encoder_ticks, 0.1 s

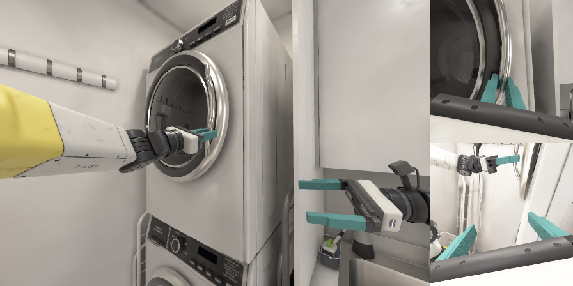R joints -37 -48 -60 117 37 77 69, 326 -268 1338, 43 90 -7, 85 -38 37, 110. L joints 10 -27 17 123 114 42 48, 480 -30 1516, 72 -67 21, -60 -74 -31, 18. Head -4 -1. Camera -46 -10 1476, 100 -7 1, -7 -100 0
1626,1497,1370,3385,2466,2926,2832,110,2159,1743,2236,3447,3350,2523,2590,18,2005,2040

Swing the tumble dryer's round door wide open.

1625,1497,1369,3384,2466,2926,2831,110,2148,1691,2147,3486,3293,2594,2627,0,2006,2040
